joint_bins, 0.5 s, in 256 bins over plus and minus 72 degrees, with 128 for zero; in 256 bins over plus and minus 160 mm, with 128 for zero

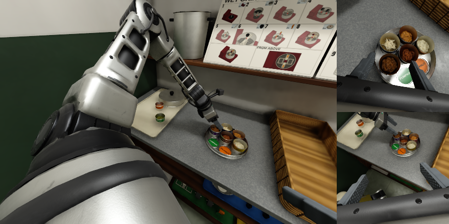R joints 54 31 -36 142 -111 89 25, 331 -16 272, 34 68 -65, 89 -45 -1, 110. L joints -50 138 8 103 -138 -6 71, 521 282 99, 53 -36 -76, -56 -83 0, 72. Torso joints 395. Base. Camera 88 72 481, 44 66 -62, 83 -55 0

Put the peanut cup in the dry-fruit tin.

128 128 128 128 128 128 128 255 134 125 123 128 130 132 126 168 128 128 128 128
